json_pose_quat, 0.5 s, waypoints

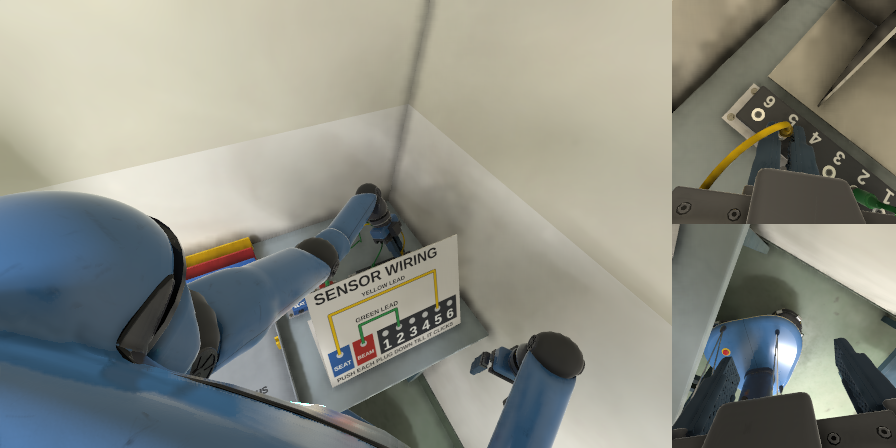R 396 -237 96, 0 0 -100, 0 -100 0, 94. L 639 101 77, -9 -60 -79, -99 14 0, 12. Base. Head 29 51. Camera 97 37 839, 55 30 -77, 48 -88 0
{"right": {"position": [0.396, -0.237, 0.096], "rotation": [0.000, 1.000, 0.000, 0.000], "gripper": 0.094}, "left": {"position": [0.639, 0.101, 0.077], "rotation": [0.244, 0.620, -0.716, 0.211], "gripper": 0.012}, "base": [0.000, 0.000, 0.000], "head": [0.502, 0.885]}

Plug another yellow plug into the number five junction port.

{"left": {"position": [0.639, 0.101, 0.064], "rotation": [0.243, 0.620, -0.716, 0.211], "gripper": 0.000}}
